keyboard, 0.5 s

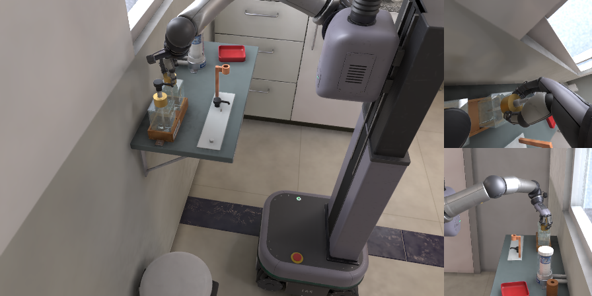R -146 612 911, 2 100 -2, -44 3 90, 30, tips 12 18 105, 20 61 105, 5 60 105, -8 34 48. Base. Camera 742, 1 70 71, 100 -1 0

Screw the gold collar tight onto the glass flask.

> s1 e12 x15 ring 0 1 -1
